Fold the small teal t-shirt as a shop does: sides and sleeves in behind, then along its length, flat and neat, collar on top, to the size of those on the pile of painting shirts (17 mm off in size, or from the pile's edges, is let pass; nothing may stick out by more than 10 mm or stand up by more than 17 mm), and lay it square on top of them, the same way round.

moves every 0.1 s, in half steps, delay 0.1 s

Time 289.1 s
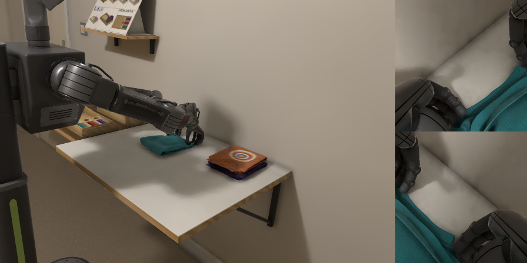C521 R505650600482598501561510579031t513517605i518561606m503561605r490561602l477563592e484589509 L483650623503599483424492436047t513490605i518430605m503431605r490430603l477428592e392591596

R499504497500500500500 L498482499m500498500
L503478503m500501499
L505478508t499499499m500502499
L510488512t500501500
L510502514t500503500
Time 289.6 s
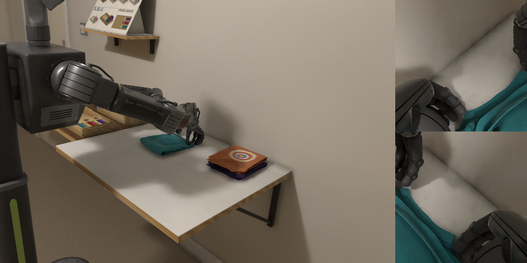C521 R505650600482598501561510579031t513517605i518561606m503561605r490561602l477563592e484589509 L483647624503599483424492436045t512487604i518430605m503430605r490430603l477428592e392590597

R498504499t499504499 L507514511t501503500
L503520508
Rt499503499 L501522503
L500520500t500501500
hold
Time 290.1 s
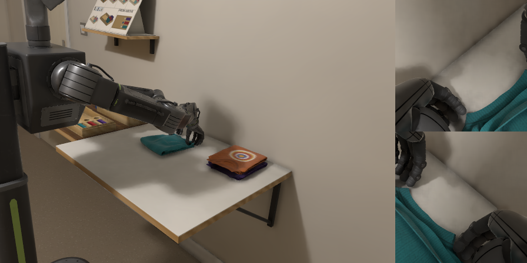C521 R505650600482598501561510579030t513518604i518561606m503561605r490561602l477563592e484589509 L485649626503598483424492436048t513491604i518430605m503430605r490430603l477428592e395589594

hold
Lt500499501
hold
Rt500501500 L496506499t501499501
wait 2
R497502497t500503500i500496500m500497500r500497500l500497500 L495508496t501498500i500503500m500503500r500503500l500501500
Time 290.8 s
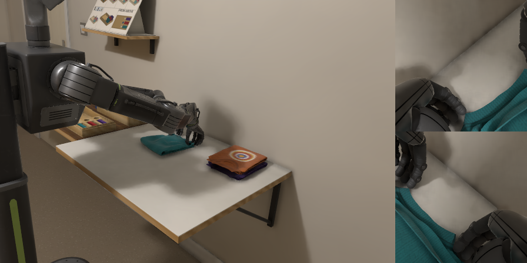C521 R505650600482598501561510579030t513518604i518561606m503561605r490561602l477563592e484589509 L485650626503598483424491436048t512491605i518430605m503430605r490430603l477428592e396589593

R496502494t500504500i500494500m500495500r500495500l500495500 L493508495t500496500i500505500m500505500r500505500l500504500
R495502492i500494500m500494500r500495500l500495500 L492506493i500505500m500505500
R493502491t500504500i500494500m500494500r500495500l500495500 L490506492t500496500i500505500m500505500r500505500l500503500
R493502491t500504500i500494500m500494500r500495500l500495500 L490506492t500496500i500505500m500505500r500506500l500503500
R493502491i500494500m500494500r500495500l500495500 L490506492t500496500i500505500m500505500r500506500l500503500
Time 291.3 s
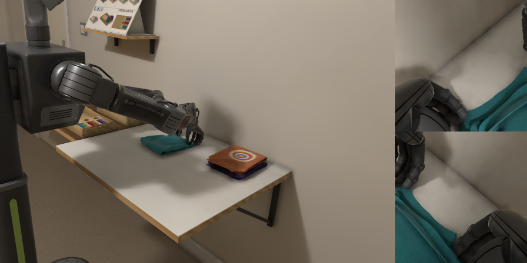C521 R504650600482598501561510579019t513522604i518553606m503554606r490555602l477556592e484589508 L484650625503599483424491436038t512487605i518437605m503437605r490436603l477432592e395590594

R493502491t500503500i500493499m500494499r500495500l500495500 L488506491t500496500i500505500m500505500r500506499l500503500
R493502491t500503500i500493499m500494499r500495500l500495500 L488506491t500496500i500505500m500505500r500506500l500503500
Rt500503501i500494500m500494500r500495500l500495500 L488506491t500496500i500505500m500505500r500506500l500503500
Rt499503500i500495500m500495500r500495500l500495500 L490506492t500497500i500505500m500505500r500505500l500503500
Rt499504500i500493498m500495500r500495500l500495500 L490506492t500497500i500505500m500505500r500506500l500504500
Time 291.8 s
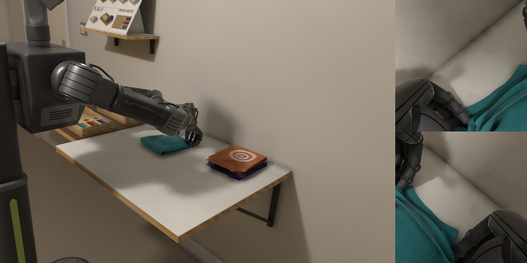C521 R503650598482598501561510579006t513527605i518545606m503545606r490547602l476548592e485590506 L483650624503599483424492436023t513480604i518445605m503444605r490446602l477437592e392591596

R497504497t499505500i499493498m500494499r500495500l500495500 L490506492t500497501i500505500m500505500r500505500l500504500
Rt499506500m500493499r500494500l501495500 L490506492i500506500m500505500r500505500l500505500
Rt501517494i498490496m501494497r500495500l501495500 L490506492t500497501i500506500m500506500r500506500l500506500
Rt503532484i497480491m502489494 L490506492t500496500i500506499m500506499r500506500l500506500
Rt506542473i496474485m502485491 Lt500495500i500507499m500507499r500506500l500506500
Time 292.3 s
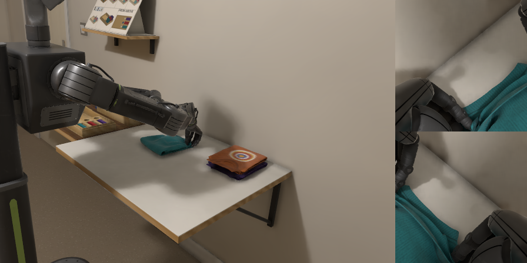C521 R503650598482598501561510579001t513529605i518543606m503542607r489540603l477541592e486590506 L481649623504599483424492436013t513476605i518451606m503450606r490454603l476445592e390592597

L493508495t500494500i500507499m500507499r500506499l500506500
Lt499494500m500507499r500505499l500507499
Lt499498499i499507498m500508499l501507499
Li499507498m501508499l501506500
Lt501479493i499510496m501507496l500506500
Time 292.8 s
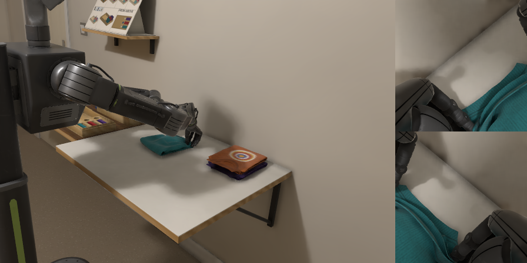C521 R503650598482598501561510579000t514530605i519542606m503543607r489539603l477539592e486590505 L481649622504599483424492436007t513476605i518456606m502456607r490461602l477455592e389592597

Lt503464484i498517492m501509493
Lt506455474i497522487m501512491
R499504497 Li497522488
Lm502512493
Li497523487
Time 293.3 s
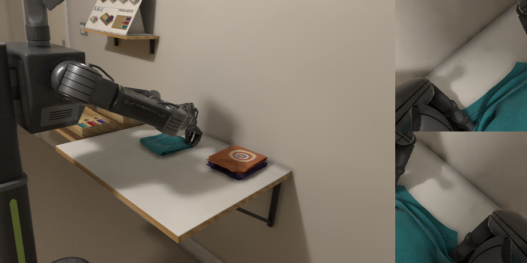C521 R503650598483598501561510579000t514530605i519542606m503543607r489539603l477539592e486590505 L481650622504599483424492436000t514469604i518457606m504457606r490462602l476460592e389592597

Li497524487m500513493
hold
R497502497 L497502497t505461475
R495494496 L498494495m500514492e497494503
R494484493501500498500 L494484493503500499500e493490512
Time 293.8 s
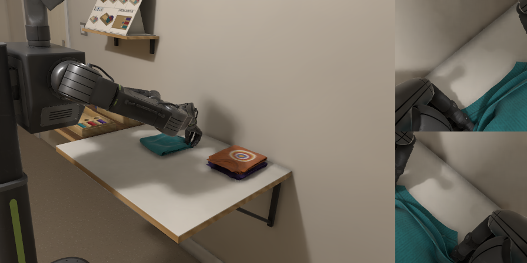C521 R503650598482598501561510579000t514530605i519542606m503543607r489539603l477539592e486590505 L481650622504599483424492436000t514468604i518456606m505457606r490462602l476460592e389592597

R494470493 L493470491i497525486e486488514
R493458491503500497500 L491458490e485488516
R491452490506500496500 L489452489501500498500e483488517
R491452490 L489452489501500498500
R491456490503500497500 L490456492503500499500
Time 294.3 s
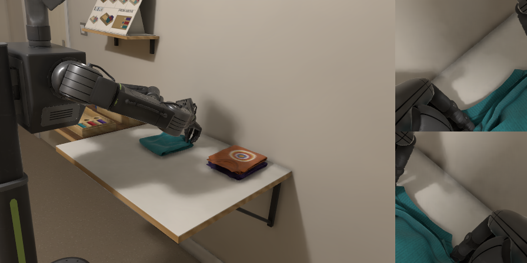C521 R502644597484599503561507579000t514530605i519542606m503543607r489539603l477539592e488589502 L480644621504599485424493436000t514468604i518456606m504457606r490462602l476460592e386590600

R492462493503500497500 L492462493503500499500
R494474493 L494472493
R497484497
L497492497
hold
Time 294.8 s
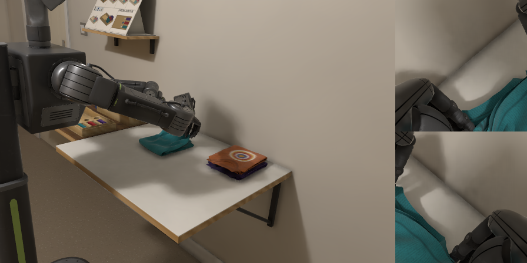C521 R501638596486599505561505579000t514530605i519542606m503543607r489539603l477539592e491587499 L479638620505599486424495435000t514468604i518456606m504457606r490462602l476460592e383589603

hold
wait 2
R498506499 L500508500
R502516501 L501516503
R503526503499500502500 L505528504
R505532504e489504517 L506534507498500499500
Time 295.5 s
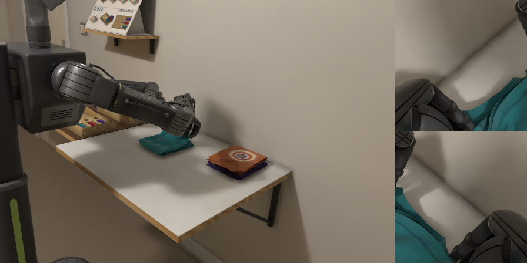C521 R501639596486599505561505579000t514530605i519542606m503543607r489539603l477539592e490587500 L479639620505599486424494435000t514468604i518456606m504457606r490462602l476460592e383589602

R505536504497500501500 L508538507497500501500
R505536504 L507538509
R505534504 L506536507
R503530503 L505530504
R502520501500500500500 L503520503
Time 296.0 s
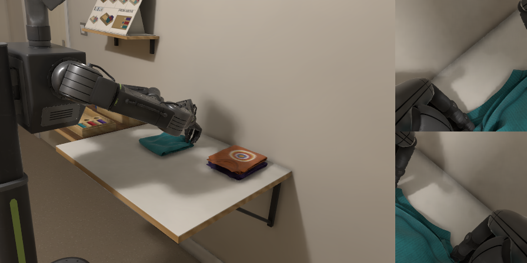C521 R502646598485599503561507579000t514530605i519542606m503543607r489539603l477539592e488589502 L481647622504599484424493436000t514468604i518456606m504457606r490462602l476460592e387591599

hold
hold
hold
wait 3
Rt505537478i496478488m501487492r500502500l499502500 Lt504466480i498522489m501511494r500498501l500498501
Rt502519491i498494496m500500497r500507500l498508501 Lt501484493i499504498m500499498r499492501l498490502
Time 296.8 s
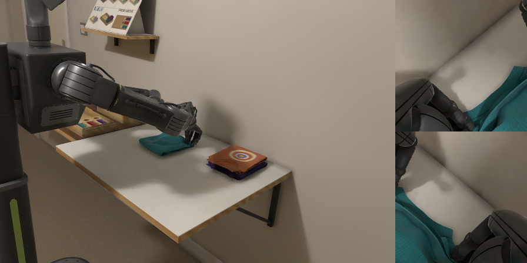C521 R503648598485599503561507579000t514530605i519542606m503543607r489539603l477540592e487590503 L481649623504599484424493436000t514468604i518456606m503457606r490462602l476460592e388591598

Rt499496499i499512500m500513499r499520500l498520501 Lt499509500i500487500m500486500r498476502l499481501
Rt499486500i500518500m500515499r500520500l500521500 Lt499518501i500481499m500481500r500478500l501477499
Rt499482501i500519499m500515499 Lt499523501i500480498m501482499r501485499
Rt500488501i500511500m500510500r501507500l502507499 Lt500514500i500489499m501491499r501493498
Rt500496500i500503500m500504500 Lt500504500i500497500
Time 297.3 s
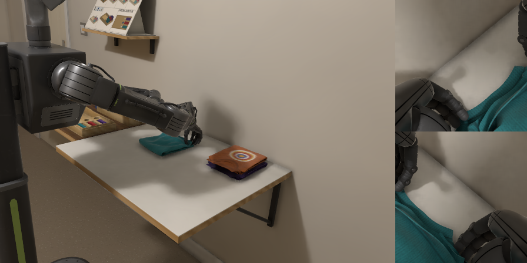C521 R503648598485599503561507579031t512518604i518562605m503560605r489560602l476562592e487590503 L481649623504599484424493436035t513484604i517436605m503436605r489438603l476435592e388591598

Rm500501500
Rt500501500l500501500
hold
R498498499
hold
R499498502 L500498500
hold
R501498503 L502498501
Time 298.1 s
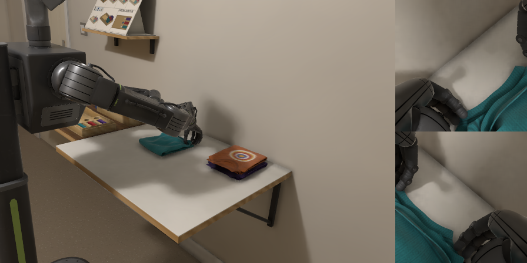C521 R503648598485599503561507579033t513517604i518562606m503562605r490562603l477564592e487589503 L481649623504599484424493436037t513485604i517436605m504435605r489435602l477434592e388591598

L502498501
R501498503 L504498501
R501498503 L504498501
R503498503 L505498504
R503498503 L505498504
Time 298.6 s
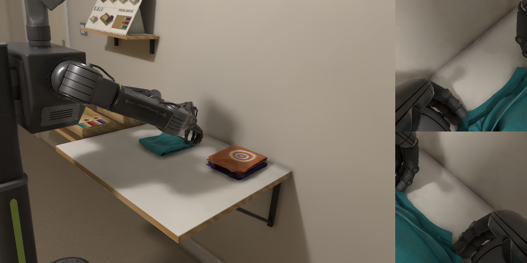C521 R503648599485599503561507579033t513517604i518562606m503562605r490562603l477564592e487589504 L482649623504599484424493436037t513486604i517436605m504435605r489435602l477434592e389591597

R501498503 L505498504
R501498503 L505498504
R501498503 L505498504
R501498503 L505498504
hold
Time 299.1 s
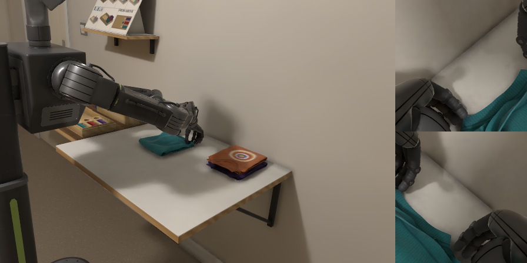C521 R504648600485599503561507579033t513517604i518562606m503562605r490562603l477564592e486589506 L483649624504599484424493436038t513486604i517436605m504435605r489435602l477434592e391590596

R500498500 L502498501
R500498500 L500498500
hold
hold
hold
